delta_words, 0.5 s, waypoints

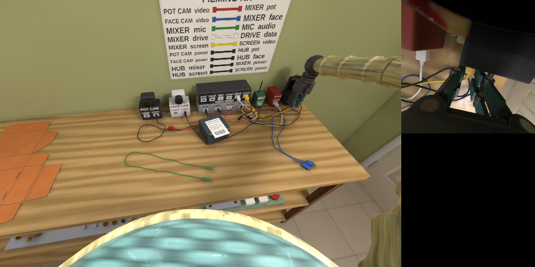R 545 590 766, 0 100 3, 99 0 16, 20. Base. Head 3 48. Camera 635, 0 75 67, 100 0 0

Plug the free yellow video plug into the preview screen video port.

R right 0 tipaway 0 open 21 B500500500
